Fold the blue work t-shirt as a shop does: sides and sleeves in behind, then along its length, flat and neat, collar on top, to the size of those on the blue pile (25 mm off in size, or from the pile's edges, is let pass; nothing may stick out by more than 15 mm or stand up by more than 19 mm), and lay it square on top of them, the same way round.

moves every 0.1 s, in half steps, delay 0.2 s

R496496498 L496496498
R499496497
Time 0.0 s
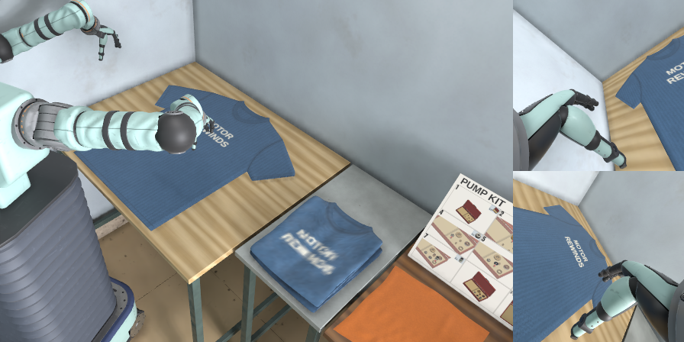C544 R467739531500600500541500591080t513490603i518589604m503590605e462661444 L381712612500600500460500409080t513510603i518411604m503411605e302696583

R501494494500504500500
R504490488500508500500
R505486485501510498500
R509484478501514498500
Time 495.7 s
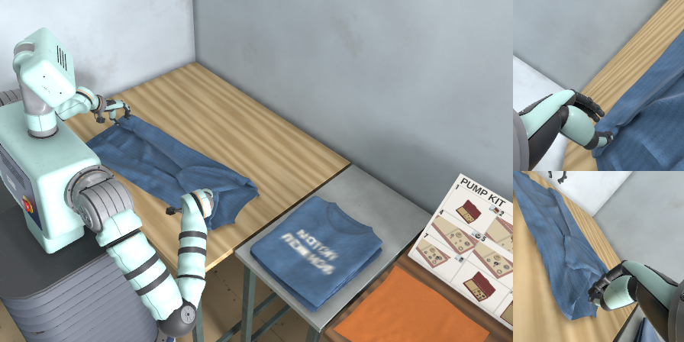C544 R473769484503598517519482597000t512535604i518543606m504541605e466749383 L388768588514598516437521425027t512481604i518441605m504441605e302756541

hold
hold
R501496503 L502496496t500502500i500498500m500498500
R503496508500498500500t500497501i500503501m500504501 L504496495497498501500t500508500i500492500m500492500
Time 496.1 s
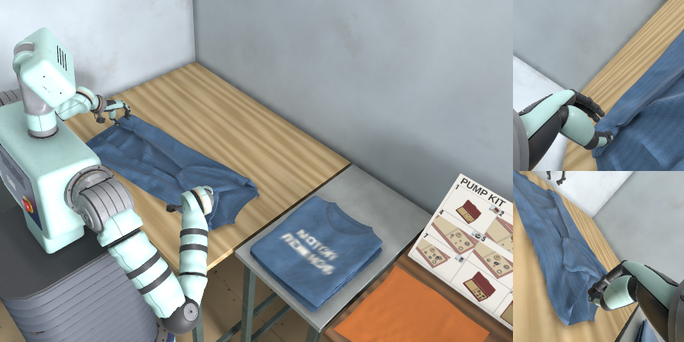C544 R473768485503598518519482597000t512535604i518542606m504541605e466749384 L388768588514598516437521425027t512481604i518441605m504441605e302756541

R506494514t500485501i502515502m499518502e512504521 L512496493497496501500t500510500i500490500m500490500
R509492522498496499500t500475501i501525501m500526501e517506529 L518494491499496502500e522508513
R512490530497496501500t500476500i500522500m500520500 L526492488499494502500
R515490538497496501500i499517498m500513499 L530492484497492501500
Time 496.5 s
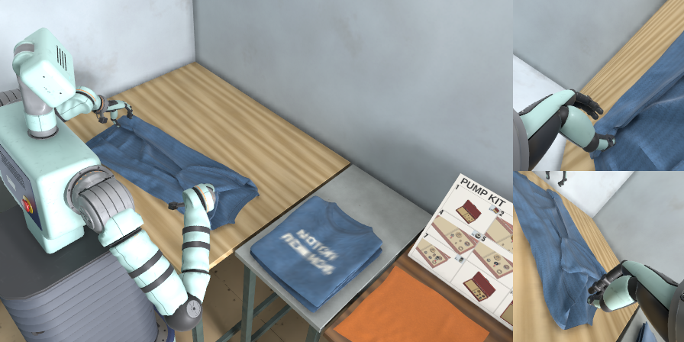C544 R474768488503599517517483597017t512524605i520553608m503555607e469750389 L391768586513598515439520424045t512489604i518432605m504432605e305757543

R518490545498494499500i499509498m500507499 L536492482497490501500
R520488550498492499500t501498500i499504499 L541492480496490503500
R521488557497492501500i499501499 L545492476496490503500
R523490562496492500500 L550492476495488502500
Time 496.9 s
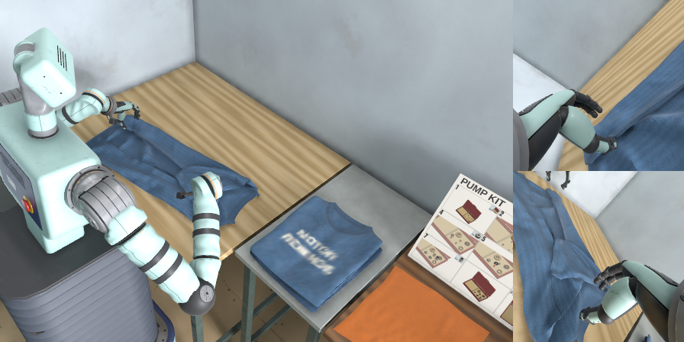C544 R479766499502599515513485598048t512509604i518570606m503569606e476749400 L399767583510599514444517419048t512491604i518431605m504431605e318763545

R525490566496492500500e527496576 L553492475495486502500
R524490570497492501500 L554494471496486503500
R523492571496490500500 L555494469496486505500
R524494574496490498500 L557494470494484504500e593508474
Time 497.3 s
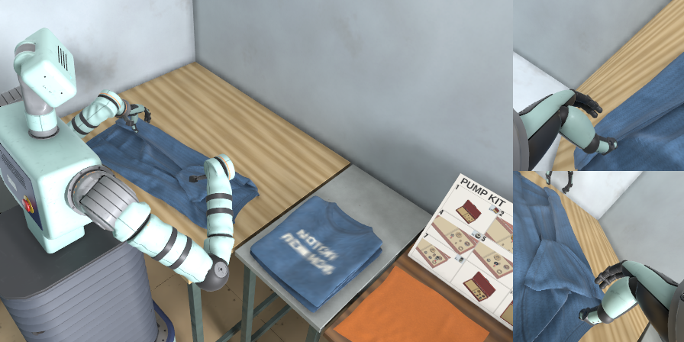C544 R484765512501599511507489599048t513509605i518570605m503570605e482748412 L410766578507599512451514414048t512491604i518431605m504430605e332767543

R521496575496490498500 L558496468495482502500
R518496576496488498500 L554498467495482502500
R515498574498488499500 L553500466495482502500
R509500573498490499500 L549500464495482502500
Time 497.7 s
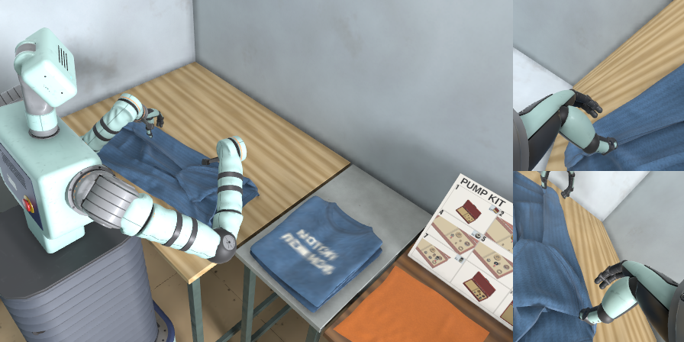C544 R489765528500600507499493600048t513509605i518570605m503570605e486744431 L423766571504600508463509408048t512491604i518431605m504430605e353770537

R505502572496490498500 L544500464496482500500
R501502570496490498500 L543500463496482500500e550488476
R499502566498492499500 L539502466496484500500e542486487
R498504559498492499500 L534502468497486501500e537486489
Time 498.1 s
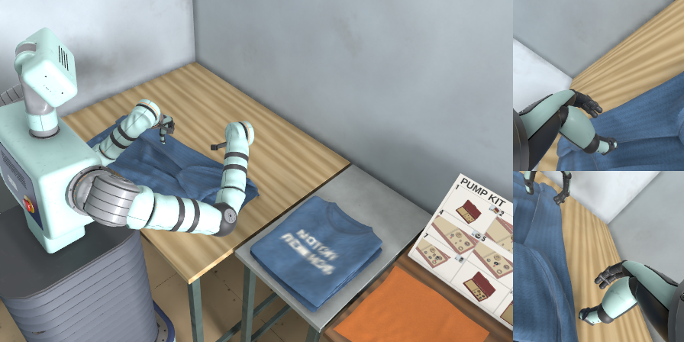C544 R491765547499600503489497599048t513509605i518570605m503570605e485738453 L435766562501600503478504402048t512491604i518431605m504430605e371768526

R497504552499494497500 L528500469497488501500e531486491
R496504545499494497500 L524500474496490500500e526488493
R496502536499496497500 L521500479496492500500e523490494
R496502527499498497500 L515500483498494499500e518492495
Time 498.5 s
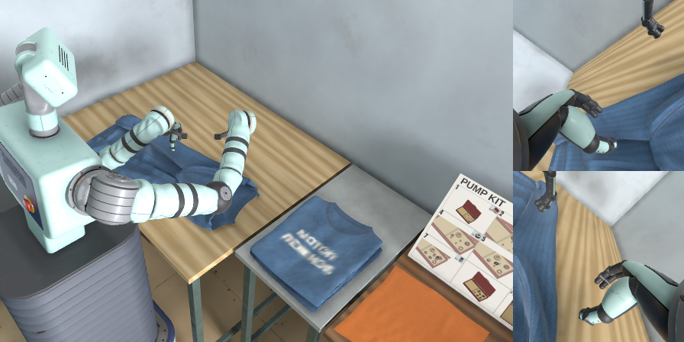C544 R491767558499600501484499599048t513509605i518570605m503570605e481734463 L442767556500600501487501401048t512491604i518431605m504430605e377766524

R497500519500498500500 L510500489500494500500e511494501
R497498510500498500500 L505498494e507494504
R498498504 Le503498504
hold
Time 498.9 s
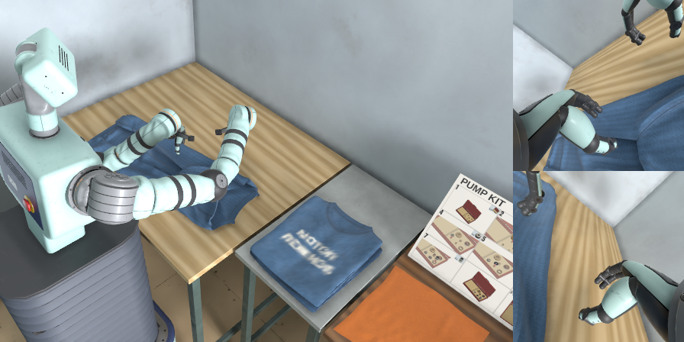C544 R491768564500600500481500598048t513509605i518570605m503570605e478730472 L445768553500600500492500400048t512491604i518431605m504430605e381764522

hold
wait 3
R496496498 L496498500
hold
L498498499
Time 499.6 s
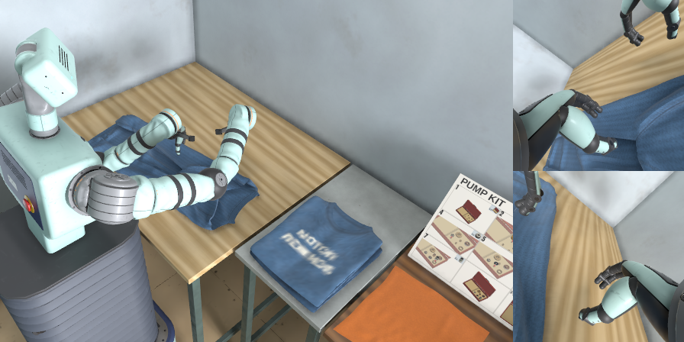C544 R491768564500600500481500598048t513509605i518570605m503570605e478730472 L445768553500600500492500400048t512491604i518431605m504430605e381764522

hold
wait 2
B500501506
B499503517
B499505530
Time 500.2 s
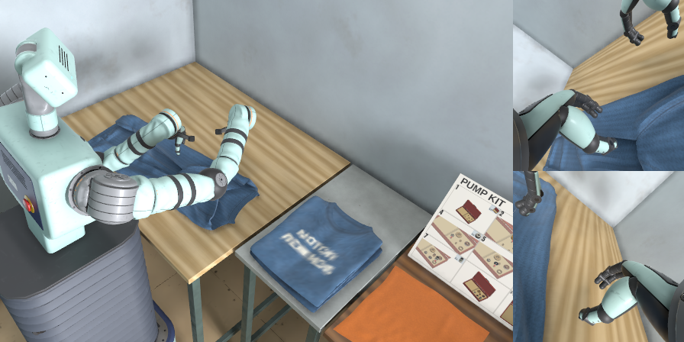C544 R491768564500600500481500598048t513509605i518570605m503570605e478730472 L445768553500600500492500400048t512491604i518431605m504430605e381764522

B499506541
B498507550
B498509559
B498510566
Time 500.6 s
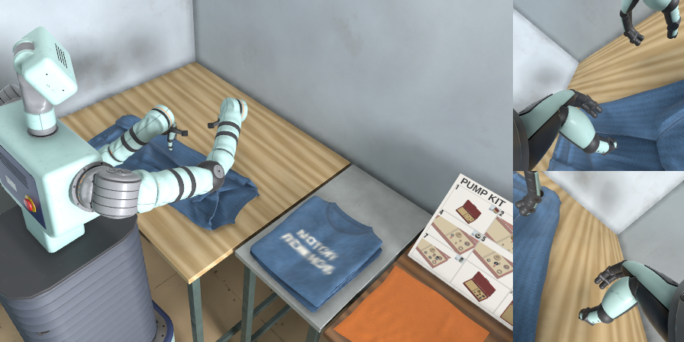C544 R480768575500600500473500596048t513509605i518570605m503570605e475730482 L435768560500600500501500400048t512491604i518431605m504430605e374764523

B497511571
B497512574
B497512575
B497511573
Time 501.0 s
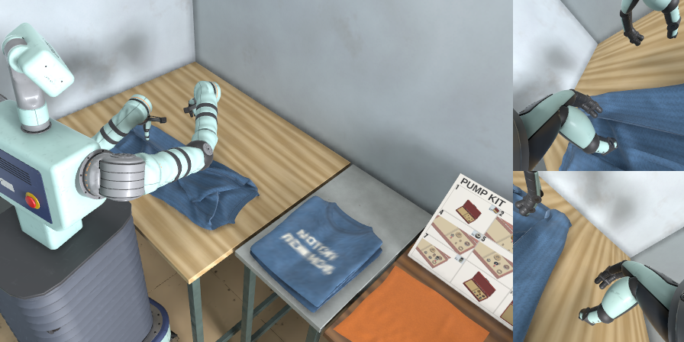C544 R451768596500600500454500589048t513509605i518570605m503570605e464730503 L410768572500600500521500402048t512491604i518431605m504430605e357764524

B497510569
B497510565
B498509558
B499508548
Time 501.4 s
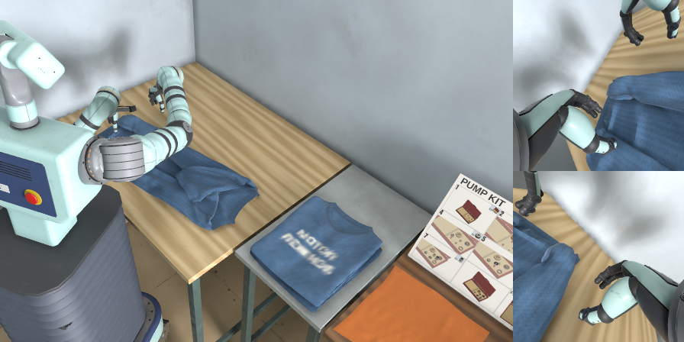C544 R409768613500600500434500575048t513509605i518570605m503570605e443730529 L375768580500600500544500410048t512491604i518431605m504430605e334764520

B499506538
B499504527
L502496496500500500500 B499502515
hold
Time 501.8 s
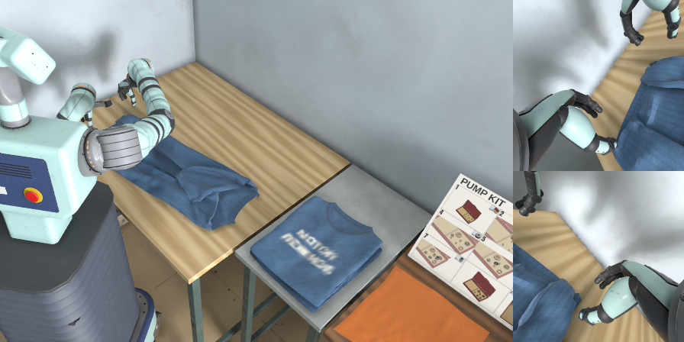C544 R384768618500600500424500565048t513509605i518570605m503570605e431730539 L355768581500600500556500417048t512491604i518431605m504430605e324764516

hold
hold
hold
hold
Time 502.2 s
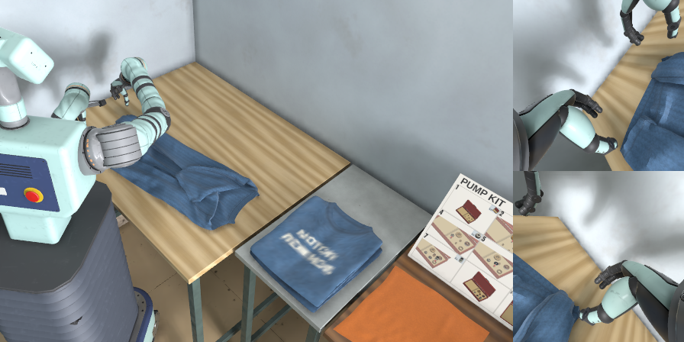C544 R381768618500600500423500563048t513509605i518570605m503570605e430730539 L353768581500600500558500418048t512491604i518431605m504430605e324764515

hold
hold
hold
R499500497 L499500497
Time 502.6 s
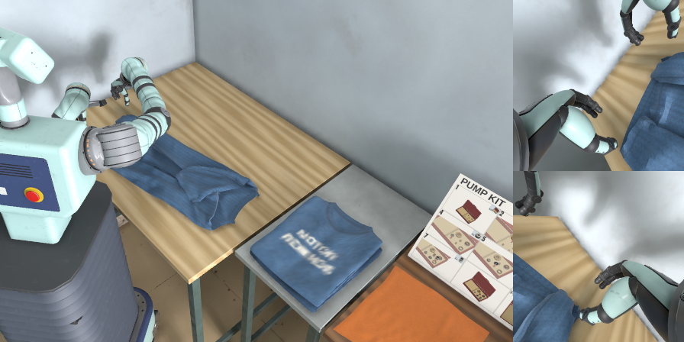C544 R381768618500600500423500564048t513509605i518570605m503570605e431730539 L353768581500600500558500418048t512491604i518431605m504430605e324764516

R499506497 L498506499
R497512496 L498514499e479502510
R497518496499500497500 L499520497e473502514
R497524496 L498526499498500499500e469502514
R497530496499500497500 L500532500e466500515
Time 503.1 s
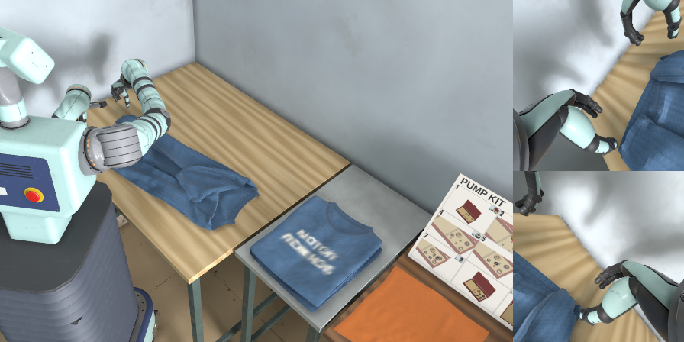C544 R381771618500600500423500564048t513509605i518570605m503570605e430731539 L353771581500600500558500418048t512491604i518431605m504430605e320765517

R498534495 L500534500499500497500e467500513
R498534495498500499500 L498536499499498497500e471502508
R498534495496500498500 L499536497e476500508
R497532496497500496500 L499532497499500497500
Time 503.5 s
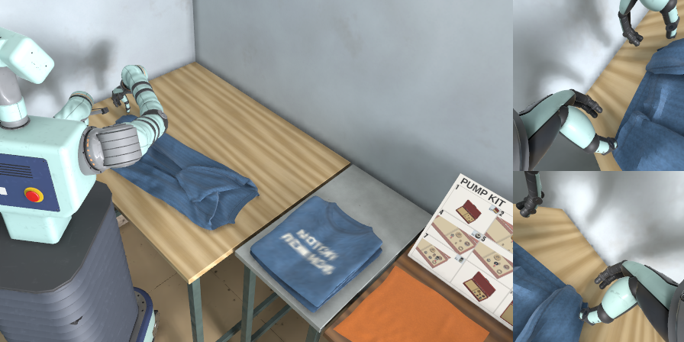C544 R381777618502600499423502563048t513509605i518570605m503570605e428732538 L354778581500600499558499418048t512491604i518431605m504430605e315765518

R497526496 L498526499
R500520496 L499522497498500499500
R500514496501500498500 L499516497
R500508496 L501508498
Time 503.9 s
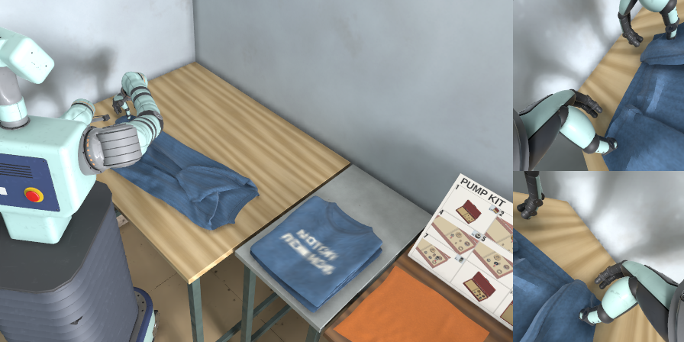C544 R381786618503600497423505563048t513509605i518570605m503570605e424733538 L353786581502600498558497419048t512491604i518431605m504430605e310765519

hold
hold
R499496497
hold
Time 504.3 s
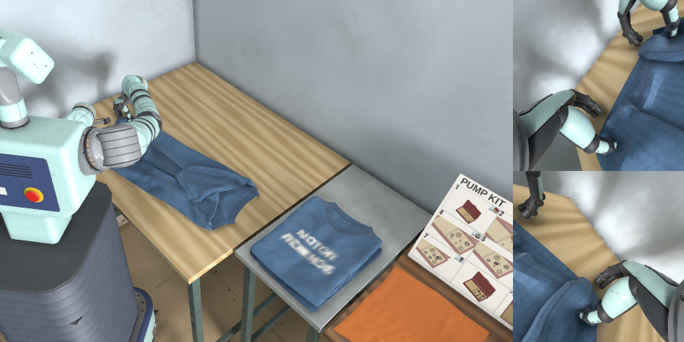C544 R381788618504600497423505563048t513509605i518570605m503570605e423733538 L354788581502600497558497419048t512491604i518431605m504430605e309765519

hold
R499498497 L501500498
L501502498
R500498496 L498502499
L498502499
R502498496 L499502497
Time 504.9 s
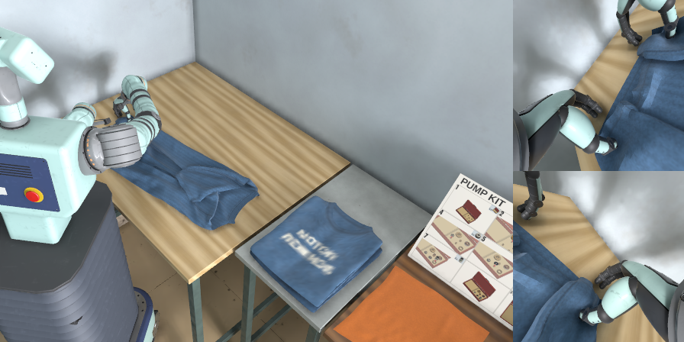C544 R380788618504600497423505563048t513509605i518570605m503570605e423733538 L354789581502600497558497419048t512491604i518431605m504430605e309765519

L499502497
R499500497t500501499 L501502498
L501502498
L499504497
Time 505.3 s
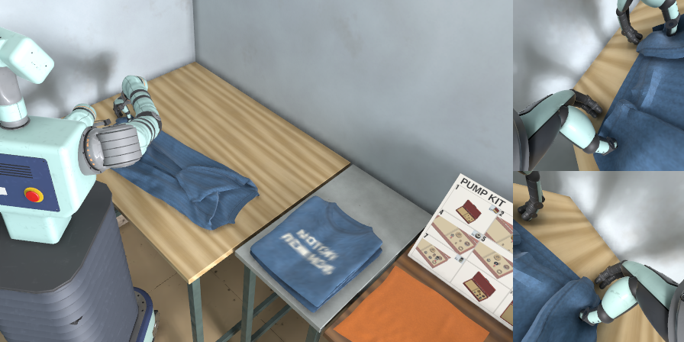C544 R381789617504600497423505563048t513509605i518570605m503570605e423733538 L354790581502600497558497419048t512491604i518431605m504430605e309765519

R502498496t500502500i500498500m500498500 Lt501498500i500502500m500502500
R502500496t500506501i500497500 L500502496500500500500t501494500i500503500
R503500495t500503501i500498500m500498500 L503502495t500497500i500502500
R504498493t500503500i500498500 L503502495t500497500i500502500
